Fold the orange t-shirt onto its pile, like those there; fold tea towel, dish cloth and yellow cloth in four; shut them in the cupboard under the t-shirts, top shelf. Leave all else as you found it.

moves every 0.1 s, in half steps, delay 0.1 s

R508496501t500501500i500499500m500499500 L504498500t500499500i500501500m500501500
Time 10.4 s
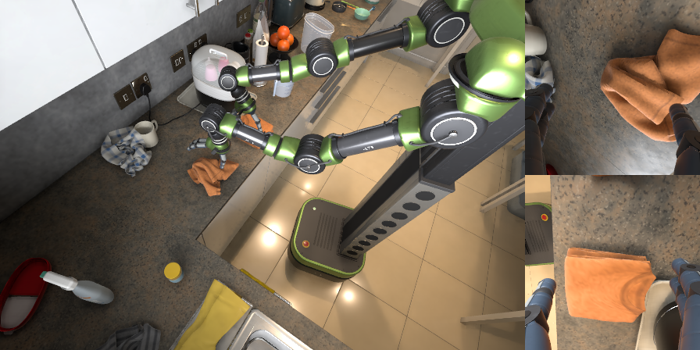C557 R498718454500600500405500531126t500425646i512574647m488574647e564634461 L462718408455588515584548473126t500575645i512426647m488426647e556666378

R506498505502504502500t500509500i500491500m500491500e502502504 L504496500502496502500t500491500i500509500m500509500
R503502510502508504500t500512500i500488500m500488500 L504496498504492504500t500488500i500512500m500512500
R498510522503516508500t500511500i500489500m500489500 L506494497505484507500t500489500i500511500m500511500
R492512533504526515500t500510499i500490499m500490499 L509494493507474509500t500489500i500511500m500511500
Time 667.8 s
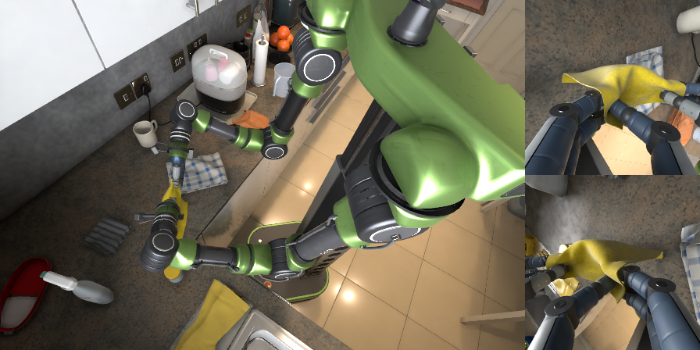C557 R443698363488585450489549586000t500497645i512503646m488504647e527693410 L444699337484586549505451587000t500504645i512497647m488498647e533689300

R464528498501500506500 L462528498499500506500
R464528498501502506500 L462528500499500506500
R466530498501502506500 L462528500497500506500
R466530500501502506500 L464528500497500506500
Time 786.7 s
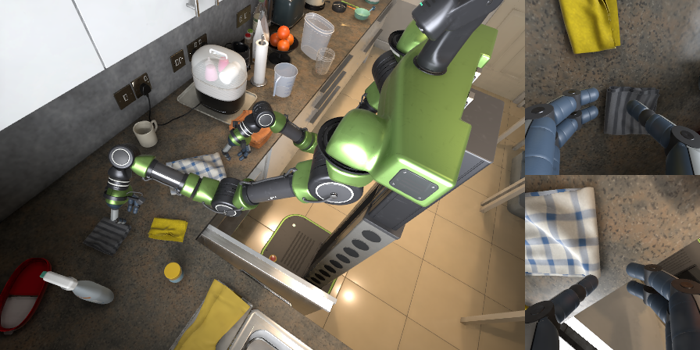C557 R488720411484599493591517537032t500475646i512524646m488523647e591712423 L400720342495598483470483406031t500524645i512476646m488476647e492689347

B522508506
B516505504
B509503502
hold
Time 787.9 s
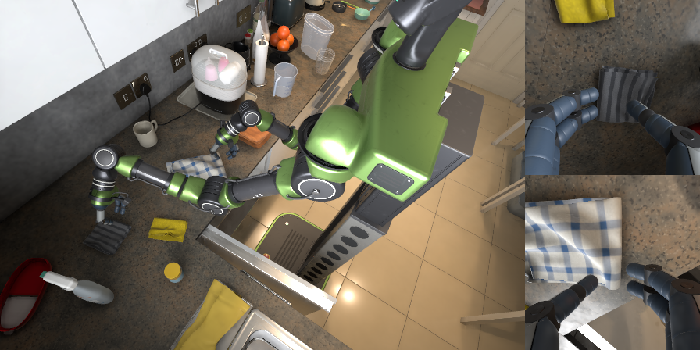C557 R478721412485599493591517539032t500475646i512524646m488523647e578711426 L390722342495598483471483406031t500524645i512476646m488476647e481688348

R491536507502502496500 L479532508504502498500
R489536507 L475534509504504498500
R489536507500502496500 L477536510504504500500
R491538507 L477536508504504500500
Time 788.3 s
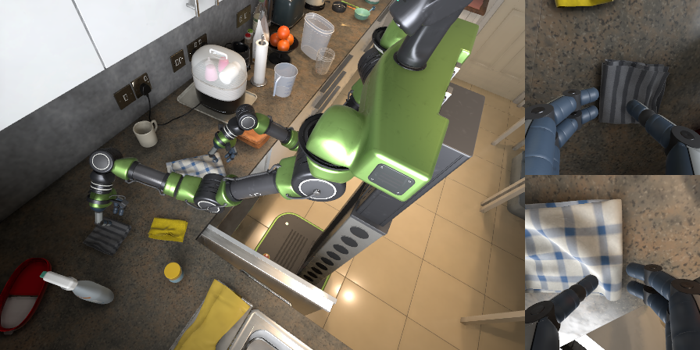C557 R476728413487599495591514538032t500475646i512524646m488523647e578711426 L386728343496599486469485406031t500524645i512476646m488476647e478686348

R493538505500502498500 L483536506504502500500
R495540506502502498500 L487538505
R498542504 L491540505
R498542502 L496540504
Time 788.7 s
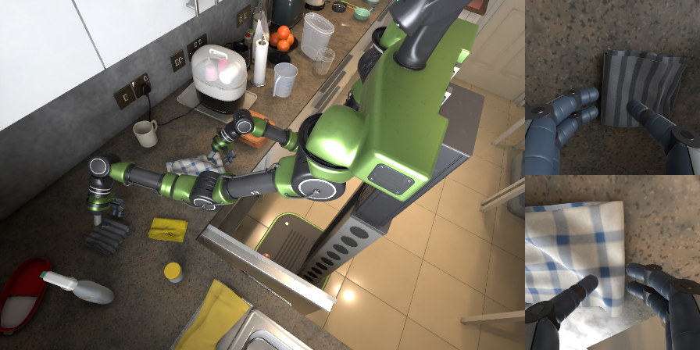C557 R474735414489599495592512537032t500475646i512524646m488523647e578711426 L382735344496599488468487406031t500524645i512476646m488476647e475682349

R502536500 L500534502
R502526500 L502524500
R504514500 L502512500
hold
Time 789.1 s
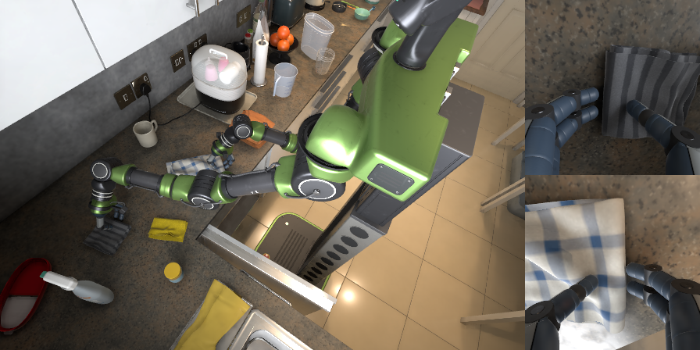C557 R474741414489599496592512537032t500475646i512524646m488523647e580712426 L381741345496599488468487406031t500524645i512476646m488476647e474681349

L502498500502500500500
hold
hold
hold
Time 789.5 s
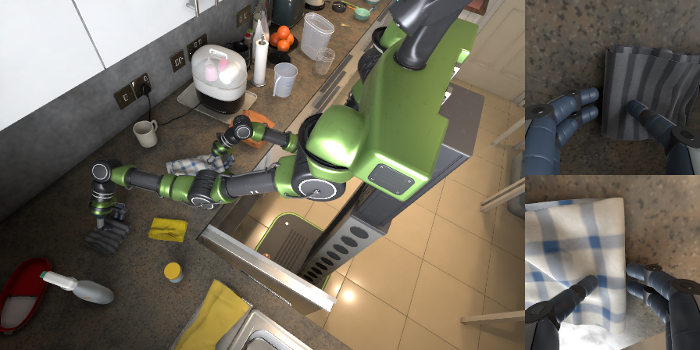C557 R474742414489599496592512537032t500475646i512524646m488523647e580712426 L381742345496599489468488406031t500524645i512476646m488476647e474681349

R502502500 L504498500
R502504500 L504500500
R502506500 L504502500
R502506500
R502506500 L504500500
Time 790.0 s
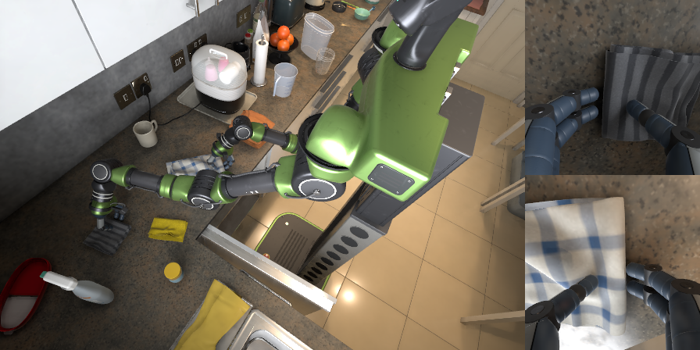C557 R474743414489599496592512537032t500475646i512524646m488523647e580712426 L381742345496599489468488406031t500524645i512476646m488476647e474681349

R502508500 L504500500
hold
R502506500 L502502500
Ri500501501m500501501
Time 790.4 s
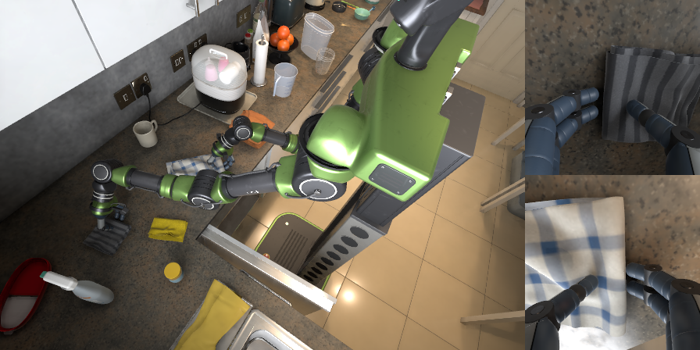C557 R474743414489599496592512537031t500475646i512523646m488523646e580712426 L382743345496599489468488406031t500524645i512476646m488477647e474681349

Rm500502501
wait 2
R502504500500500498500
R500506500500500496500 L502502498502500498500m500499500
R500506500501500494500 L502502498504500498500
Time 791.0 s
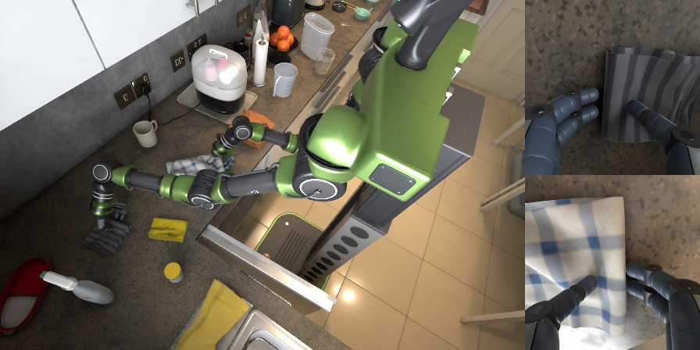C557 R474743414490599496592511537032t500475646i512524646m488523646e580712426 L381743345496599489468488406031t500524645i512476646m488477647e473681349

R502506500503500492500i500501501m500502501 L502504498506500497500
R502506500503500492500 L502502498506500497500
R502506500503500492500 L502502498506500497500
R502504500m500503501 L502502498506500499500
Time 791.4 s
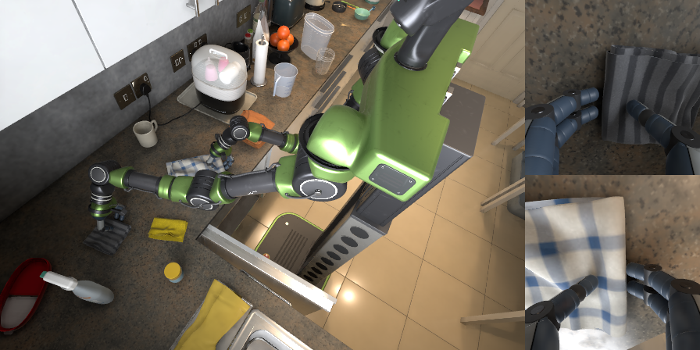C557 R474743414494600498593506537032t500475646i512524646m488523646e577711425 L381743344498600493468493406031t500524645i512476646m488477646e473680348

hold
R504506500 L504502500
Ri500501501 L504502500
hold
Rt500499500
Li500500501
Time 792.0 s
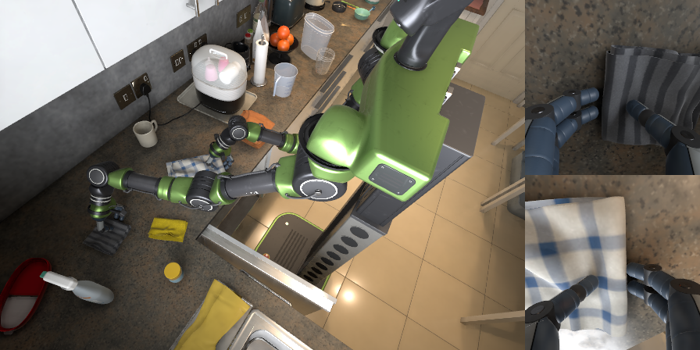C557 R474743414496600498593505537032t500475645i512524647m488524647e576711425 L381743344498600495468495406031t500524645i512477647m488477646e473680347

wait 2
R502506500t500504500i500495500m500495500 Lt500496500i500505500m500504500
Ri500494500 L502504498
R500506500t500504500m500494500 L502504496t500495500i500505500m500505500
R498506500t500505500i500494500m500494500 L501502494t500495500i500505500m500504500
R498506500i500494500m500495500 L503502494i500505500m500504500
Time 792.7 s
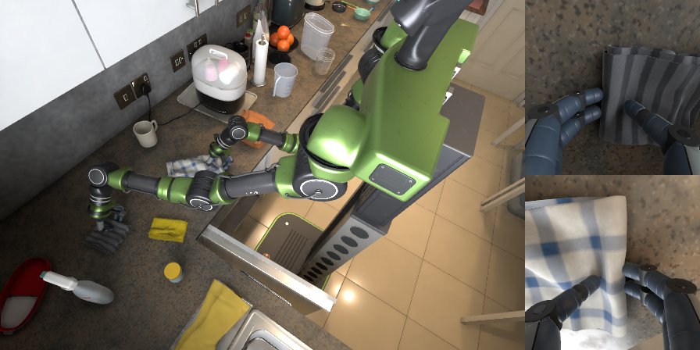C557 R473743414495600498593505537024t500478645i512519647m488519647e576711425 L381743344498600495468495406022t500520645i512481646m488481646e472680347

R498506500t500504500i500494500m500494500 L502504496t500496500i500505500m500504500
R500506500t500504500i500494500m500494500 L502504496t500496500i500505500m500504500
R500506500t500504501i500494500m500494500 L502502496t500496500i500505500m500504500
R500506500t500504501i500494500m500494500 Lt500496500i500505500m500505500
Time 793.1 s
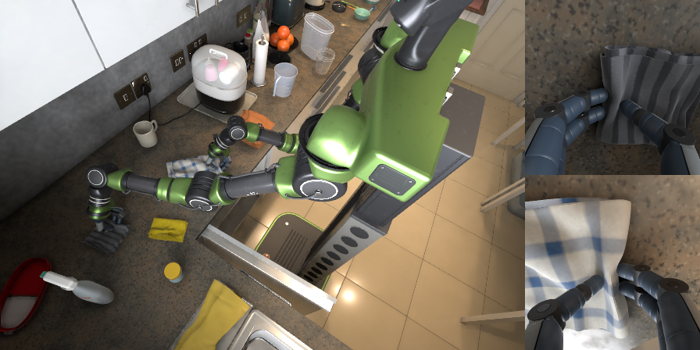C557 R472743413495600498593505537013t500482645i512512647m488513647e575710425 L381743343498600495468495406013t500516645i512487647m488485646e472680347

R500506500t500499500i500494499m500494499 L502504496t500496500i500505500m500505500
R500506500i500493499m500494499 Lt500496500i500505500m500505500
R500508500i500493499m500493499 L502504496t500496501i500506500m500505500
R498506500i500493499 Lt500496501i500506500m500505500
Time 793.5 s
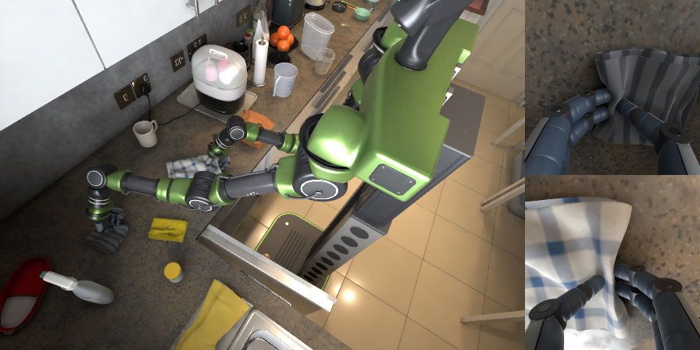C557 R472743413495600498593505537009t500482645i512508647m488508647e574710425 L380743342498600495468494406004t500512645i512491647m488490647e472679346

R496506498i500493499m500494499 L502504496t500501500i500507499m500506500
Ri500497499m500498499 Li500507499m500506500
Rt500511496i500490495m500490495 Lm500507499
Rt500522490i500482490m500482490 Lt500494498i500506497m500505497
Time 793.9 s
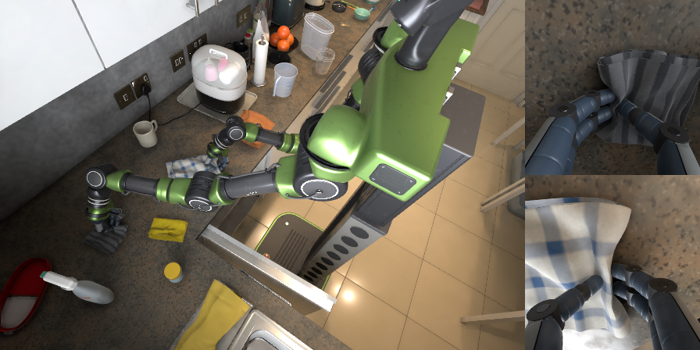C557 R471743413495600498593505537008t500481645i512506648m488506647e574710425 L380743342498600495468495406001t500513645i512495648m488494648e472679346

Rt500529485i500477486m500477487 L504504498t500482493i500513493m500513493
Rt500527486i500478487 Lt500473486i500520488m500520489
Lt500472483i500523486m500522487
hold
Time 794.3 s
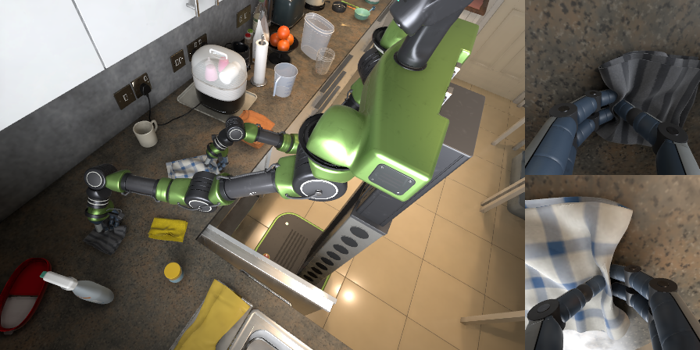C557 R471743413495600498593505537003t500484644i512504646m488504646e574710425 L380743342498600495468495406000t500510645i512496647m488496647e472679346

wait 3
Lt500474485
hold
hold
R504498500 L504496498498500500500
R502492500500500502500 L504490498496500502500
R500480500499498506500 L504480498494500501500
R500472500497498508500 L504470498492500503500
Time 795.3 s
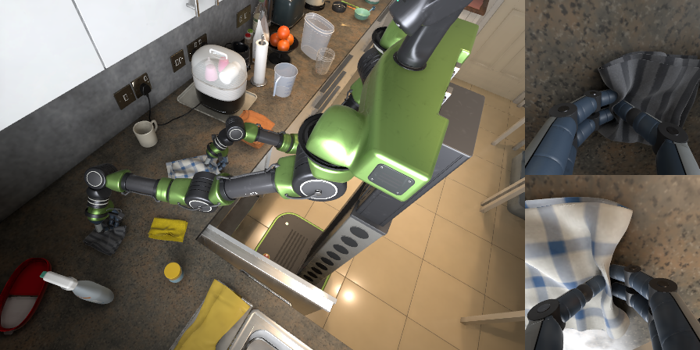C557 R471743413495600498593506537003t500484644i512503646m488504646e574710425 L380743341498600494468493406000t500509644i512497647m488496646e472680346

R500466500497498510500i500479488 L502464498492500503500
R502464500495498510500 L502462498489500505500
R500464500495498510500 L502462496490500503500
R498464500497498510500 L502464496490500503500
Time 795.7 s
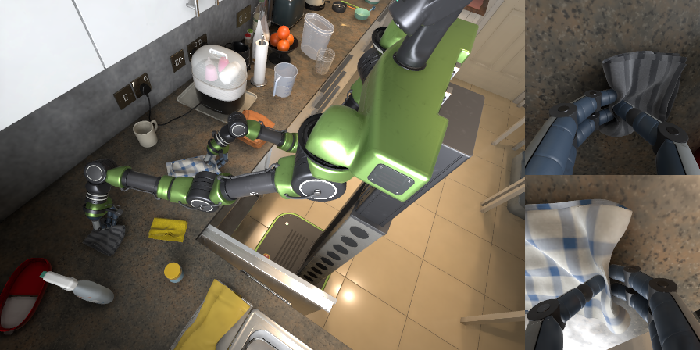C557 R470737412489599495592512538002t500484644i512503646m488503646e575710425 L380737341496599488468487406000t500509644i512497647m488496646e473681347

R498464500497498510500 L502464496490500503500
R498466498497498510500 L502464498490500503500
R500472498497500508500 L502470498492502503500
R502478500497500506500 L502476500
